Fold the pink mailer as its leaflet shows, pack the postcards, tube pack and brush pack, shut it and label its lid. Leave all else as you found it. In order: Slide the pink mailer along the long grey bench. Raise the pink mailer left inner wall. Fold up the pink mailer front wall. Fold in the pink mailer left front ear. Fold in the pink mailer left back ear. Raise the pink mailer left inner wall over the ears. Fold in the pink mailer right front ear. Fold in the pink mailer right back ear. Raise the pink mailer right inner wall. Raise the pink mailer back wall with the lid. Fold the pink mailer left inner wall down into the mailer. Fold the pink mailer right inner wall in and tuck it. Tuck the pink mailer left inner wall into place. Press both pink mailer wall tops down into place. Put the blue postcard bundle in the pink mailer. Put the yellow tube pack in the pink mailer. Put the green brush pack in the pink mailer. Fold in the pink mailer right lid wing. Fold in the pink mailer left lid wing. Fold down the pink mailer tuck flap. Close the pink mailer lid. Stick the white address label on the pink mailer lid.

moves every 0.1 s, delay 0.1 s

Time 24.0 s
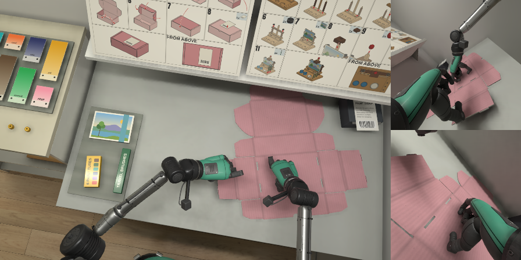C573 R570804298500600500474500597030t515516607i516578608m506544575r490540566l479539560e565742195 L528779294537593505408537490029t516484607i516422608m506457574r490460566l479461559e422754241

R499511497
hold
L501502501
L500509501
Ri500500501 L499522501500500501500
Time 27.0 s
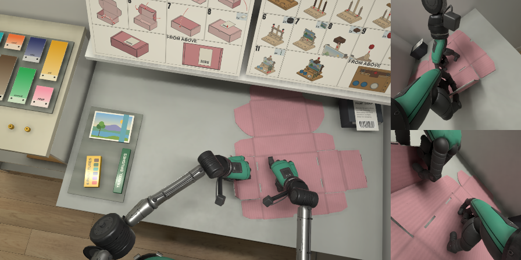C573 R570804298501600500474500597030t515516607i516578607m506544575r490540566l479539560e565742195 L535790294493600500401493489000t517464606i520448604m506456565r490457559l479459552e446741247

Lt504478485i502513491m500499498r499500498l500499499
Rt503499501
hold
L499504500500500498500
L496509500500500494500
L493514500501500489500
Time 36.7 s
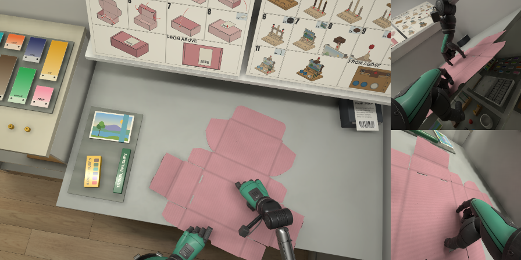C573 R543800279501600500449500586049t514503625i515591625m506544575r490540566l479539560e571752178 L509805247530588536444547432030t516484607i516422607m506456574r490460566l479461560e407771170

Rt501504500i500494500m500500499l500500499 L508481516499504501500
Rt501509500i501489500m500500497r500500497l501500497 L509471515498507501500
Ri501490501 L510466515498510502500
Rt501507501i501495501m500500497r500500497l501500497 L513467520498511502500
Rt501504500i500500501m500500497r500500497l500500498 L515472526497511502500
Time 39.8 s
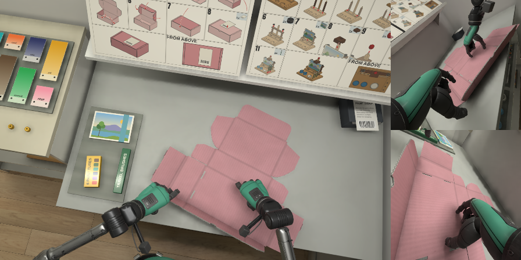C573 R543800280500600500449500586046t514505625i515588626m506544573r490541564l479539558e571752178 L478779274517598513422521441049t515497625i515409625m506456574r490460566l479461560e377749215

hold
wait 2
R501510498 L501500501
Re502507497 L501499501e498501504
R501509498e504512497 Le497504506
Re506516498 Le497509507
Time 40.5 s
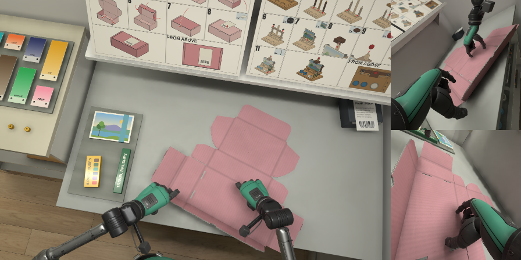C573 R543800280500600500449500586046t514505625i515588626m506544573r490541564l479539558e571752178 L478779274517598513422521441049t515497625i515409625m506456574r490460566l479461560e377749215

R501509498500500500500e507518498 Le498512507
Re507520498 Le499514508
Re507521499 Le499514509
R501510498e506519499 Le499513509
Re505516499 L501500501e499511507
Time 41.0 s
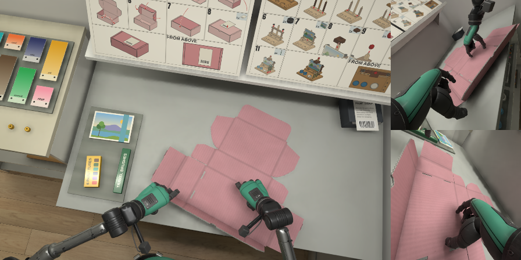C573 R543800280501600500449500586046t513505625i515589626m506544573r490541564l479539558e575760179 L478779274516598513422521441049t515497625i515409625m506456574r490460566l479461560e376755219

R501511497e504513498 L501501501e500508505
hold
hold
R501511498
hold
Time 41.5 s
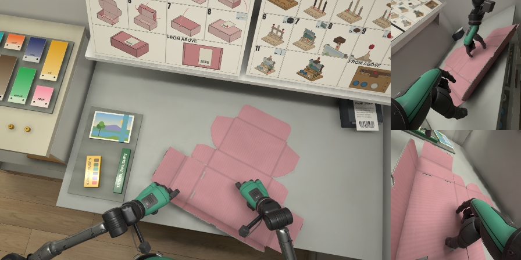C573 R543800280501600500449500586046t513505625i515589625m506544573r490541564l479539558e577765180 L478779274517598513422521441049t515497625i515409625m506456574r490460566l479461560e376758222

hold
L501503502500501499500
R501513498 L501512504502502496500
R501514498 L502523508505503493500
R501514498499500501500 L505534512507504490500
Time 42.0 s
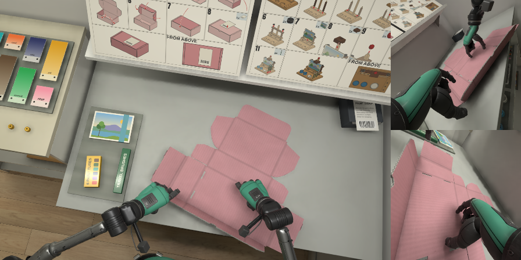C573 R543800280501600500449500586046t513505625i515589626m506544573r490541564l479539558e577764180 L478782275520597514422525443049t515497625i515409625m506456574r490460566l479461560e375758220

L510538515507505489500
L520526519505504492500
L530509521502503497500
L534496523500508501500
L531493523498514503500
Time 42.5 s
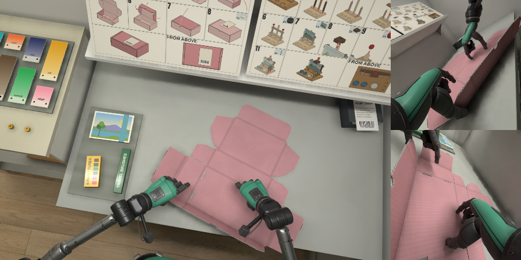C573 R543800280500600500449500586046t513505625i515588625m506544573r490541564l479539558e577764180 L488793284533592520422539451049t515497625i515409625m506456574r490460566l479461560e380766218

L529492519497517505500
L532494513497517507500
L535495503497516508500
L536496495497516509500
L534496485498516508500
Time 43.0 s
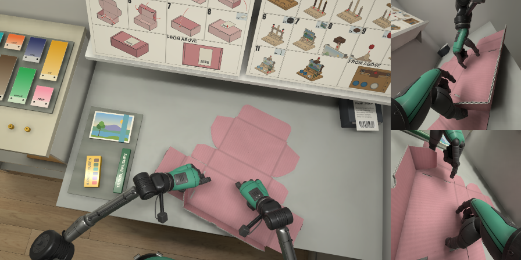C573 R543800280500600500449500586046t513505625i515588625m506544573r490541564l479539558e576764180 L504790289526596507407527475051t515498625i515409625m506456574r490460566l479461560e397765237

L531496477499516507500
L525500468499512505500t500497499
L520505464499506502500
L512509468499502501500
L506509477
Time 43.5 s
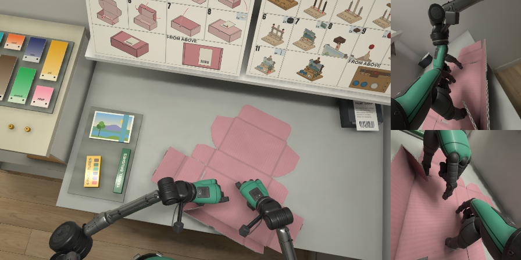C573 R543800280500600500449500586046t513505625i515588625m506544573r490541564l479539558e576764180 L516790276518598501402518494049t514497624i515409625m506456574r490460566l479461560e410766243

L502506488500500500500
L501501497t502500501
L500488506
L499474512t502500500i500503496
L498462521t501496494i500509487
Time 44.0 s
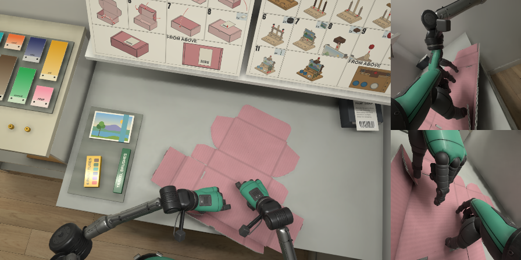C573 R543800280500600500449500586046t513505625i515588625m506544573r490541564l479539558e576764180 L518788270518598501402518494048t515496624i515410625m506456574r490460566l479461560e409767242

L498459530500501500500t501490486i501511484
L498474547501503499500t500490484i500503492
L498494561502505499500t499497491i500503494
L498506569502506498500t499501499i499500500
L497510569503506498500t500497500i501505498m500500499r500500499l500500499
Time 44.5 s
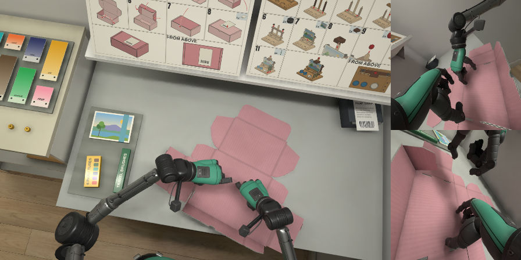C573 R543800280500600500449500586046t513505625i515588625m506544573r490541564l479539558e576764180 L516776292518598502402518500032t515485609i516421609m506456574r490460566l479461560e415759250

L492520564503505498500t500498498i500501499m500501500r501500500l501500500
L486531557503504499500t500496500i500504499m500500499r500500499l501500499
L479545543502502499500t501500498i500499499m500500501r500500501l500500501
L476554528
L482551514
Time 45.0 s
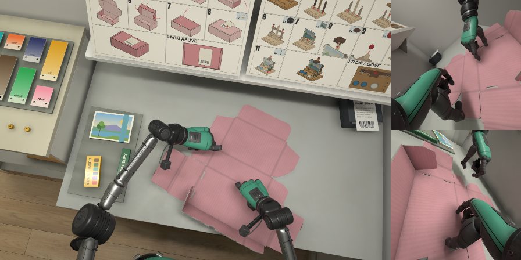C573 R543800280500600500449500586046t513505625i515588625m506544573r490541564l479539558e576764180 L509791320521598504402521507028t516483608i516424608m506456574r490460566l479461559e429753256

L492537506i500499500
L498520502
hold
hold
L501505501t500501500
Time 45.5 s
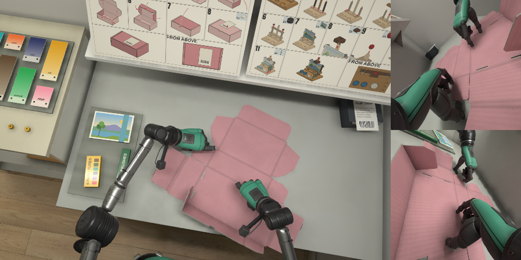C573 R543800280500600500449500586046t513505625i515589625m506544573r490541564l479539558e576764180 L505803323521598505402521507029t516483607i516422607m506456575r490460566l478461560e431755254

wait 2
L505504499t499502500
L508503498
L509503497
L508502497t500501500
L507500497
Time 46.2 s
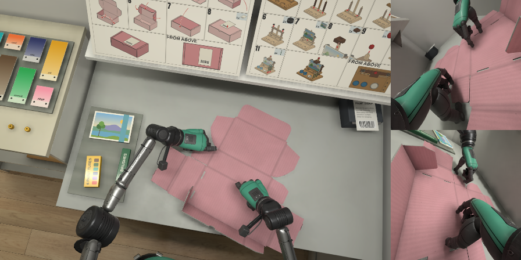C573 R543800280500600500449500586046t513505625i515588625m506544573r490541564l479539558e576764180 L507803322520598505402520507031t515485607i516422607m506456575r490460566l478461560e431755254

L506497498t502499500
L506493498t503497499
L507489498500500498500
L508487497t504496498
L509486496499500498500t504496498
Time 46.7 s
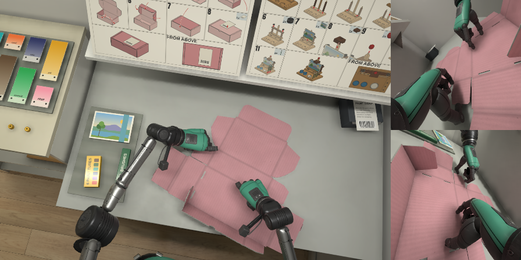C573 R543800280500600500449500586047t513504625i515587625m506544573r490541564l479539558e577765180 L508801322521598505402520507033t514487608i516422607m506456575r490460566l478461560e431755254

L513482494499500498500t504496498
Rt502503500i501501500 L517480492499500498500t504496498
Rt502506500i501498500m500500498r500500499l500500499 L520481490499500498500t505496498
Rt502507500i501497500m500500497r500500497l500500498 L523485488499500498500
R500514498t502505501i501498501m500500497 L525491487499500497500
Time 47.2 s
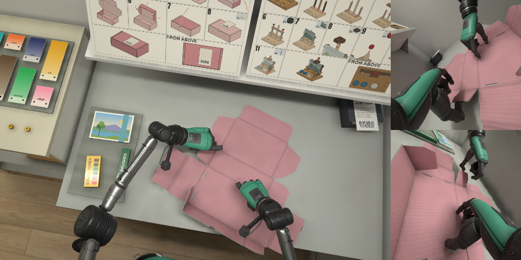C573 R543800280500600501450499586048t513502624i515587625m506544573r490541564l479539558e577765180 L512790319524597505403524508028t515482606i516422607m506456575r490460566l478461560e430754255

Rt502504501i501499501m500500497l500501498 L526496487t503501500
Rt502503501i501500501m500500499l500501499 L527504486499499498500t502503501
L528511485499500497500t502504501e507507496
Rt502502500i501501500m500500502r500500501l500500501 L527518486499500497500t501505502e508509494
L525520488500500496500t500505501
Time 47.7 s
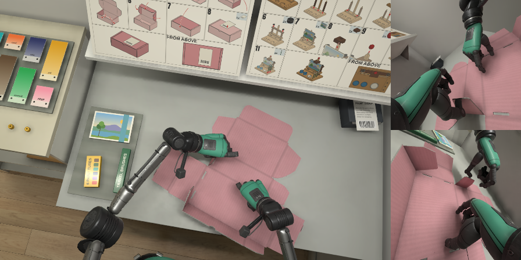C573 R544800279500600501450499586048t513503624i515588626m506544569r490540561l479540555e577765180 L526787312528596504404528508027t518481606i516422607m506456575r490460566l478461560e434756254

Ri501502500m500500502r500500502l500499502 L523522489500500496500t499503501
R500514498499500500500t502502500 L518525491500500497500t498502500
Rm500500501 L512523494499500498500
R500514498m500500501 L507519498
Rr500500501l501500501 L504511500500500499500t499500500
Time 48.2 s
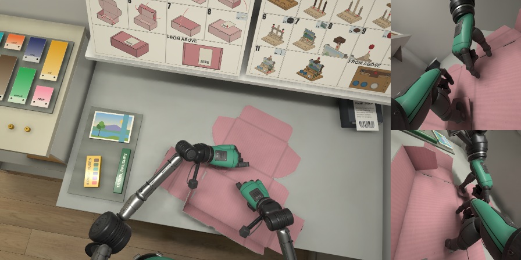C573 R544800280500600501450499586048t513502624i515587626m506544571r491540563l478539557e577765180 L535798306533594504406533508031t517485607i516422607m506456575r490460566l478461560e439761250

Rt502501501 L501506501
L500494502500500501500t499500500
Rm500500501 L498478503
L493459504500501501500t500499499
Ri500503500 L484452503499502502500
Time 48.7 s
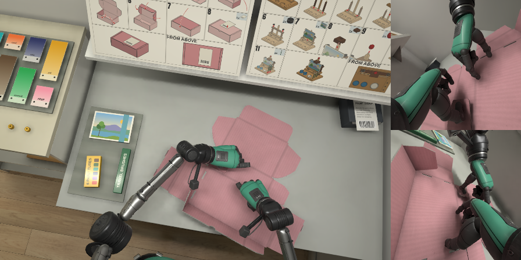C573 R544800280500600501450499586048t513502624i515587626m506544572r491540564l479539558e577765180 L536795306533594504406533508031t516485607i516422607m506456575r490460566l478461560e439760250

L464462500498507501500t500499500
L445477497497512500500
L434488494497516500500e459497501
L432489494497517499500
L432491494496516499500
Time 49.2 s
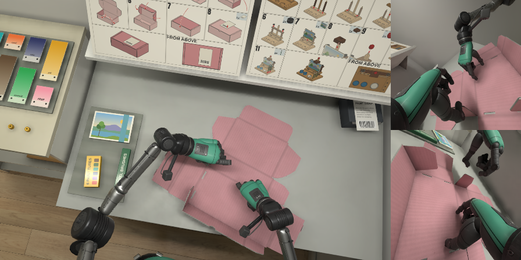C573 R544800280500600501450499586048t513502624i515587626m506544573r491540564l479539558e577765180 L518779305532595499407532518030t516484607i516422607m506456575r490460566l478461560e425757253

L432494495496515498500
L435508501495513496500
L441523508495510493500
L457531511495506492500
L473529511495502493500
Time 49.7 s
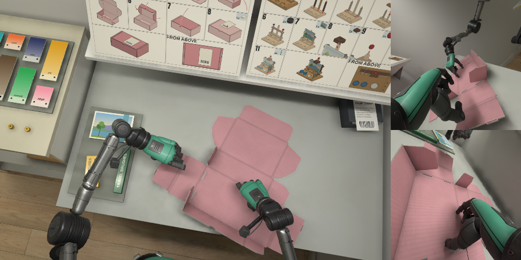C573 R544800280500600501450499586048t513503624i514587626m506544573r491540564l479539558e577765180 L481779303536592484417539539030t516484607i516422607m506456575r490460566l478461560e410756251

L488519507497501496500
L496508504
L500502502
hold
hold
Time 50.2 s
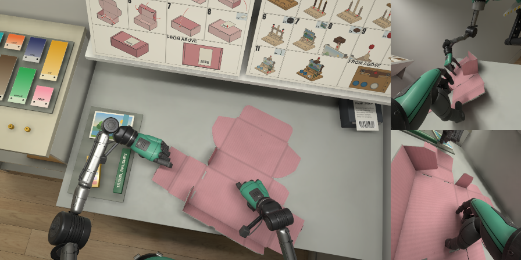C573 R544800280500600501450499586048t513502624i514587626m506544573r491540564l479539558e577765180 L474786306542589480421546540030t516484607i516422607m506456575r490460566l478461560e411756251

hold
hold
L501501502
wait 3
L501514502500500501500
L503526502501500502500
L510531498501500505500
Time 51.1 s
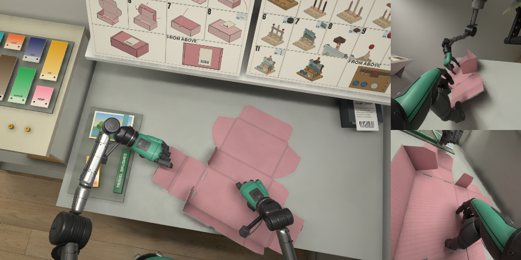C573 R544800280500600501450499586048t513502624i514587626m506544573r491540564l479539558e577765180 L474790306541589480420546540030t516484607i516422607m506456575r490460566l478461560e411756251

L517526494502500505500
L518510493500500501500
L516493494499500498500
L515485494501500503500e494499499
L515487493505500510500
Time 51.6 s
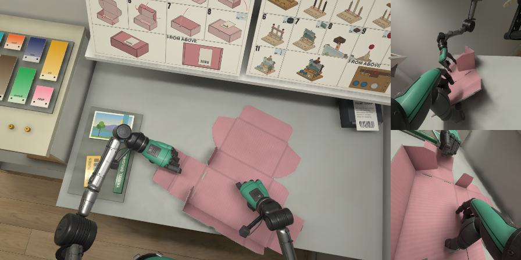C573 R543800280500600501450499586048t513502624i514587626m506544573r491540564l479539558e577765180 L481795303538590481419543540030t516484607i516422607m506456575r490460566l478461560e414760250

L514491494508500515500
L514494495508500517500
L513496495509500519500
L512498495509500519500t500501500i500503500
L506499498507500514500i501508500
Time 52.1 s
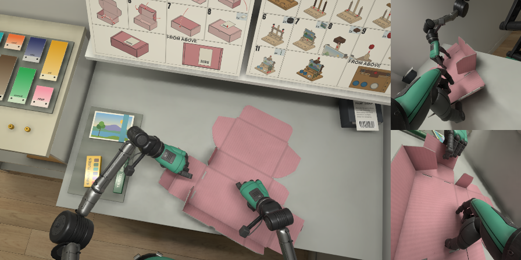C573 R543800280500600501450499586048t513502624i514587626m506544573r491540564l479539558e577765180 L487791300510599495411511545030t516484607i516423607m506456575r490460566l478461560e412757251

L500500501503500508500t500498500i500502500l501500499
L495501504502500505500t501489498i501506497m500500497r500500498l501500498
L495501504502500504500t502481496i502512494r500500497l501500497
L495500504502500504500t502477494i503517492m500500497r500500497
L496500503502500504500t502486496i502510496m500500497r500500497l501500497
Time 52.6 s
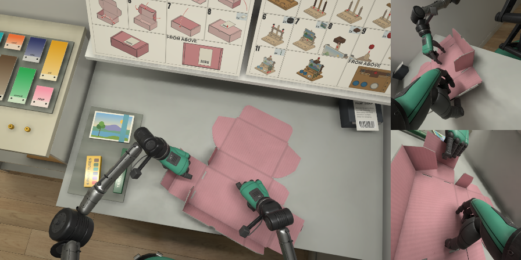C573 R543800280500600501450499586048t513502624i514587626m506544573r491540564l479539558e577765180 L486791300498600501411497545017t516476606i518433604m506456572r490460565l479461558e413754253

Lt502489496i501508499m500500497r500500497
L501501501500500501500t502490496i500505501m500500497r500500497l500500498
Lt502486494i501510499m500500497r500500497l500500498
Lt503482491i502511497m500500497r500500497l500500498
Lt503480490i502511496m500500497r500500497l500499498
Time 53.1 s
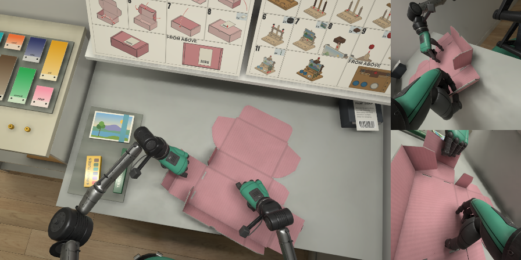C573 R543800280500600501449499586048t513502624i515587626m506544573r491540564l479539558e577765180 L484791301494600503411493545000t517464604i520448602m507456567r490458561l479460554e412754253

Lt503479487i502512494m500500497l500499498
L502501501i503513493m500499498r500499497l500499498
Li503513492m500499498
Lt504479485r500499498l500499499
Li503513491r500500498
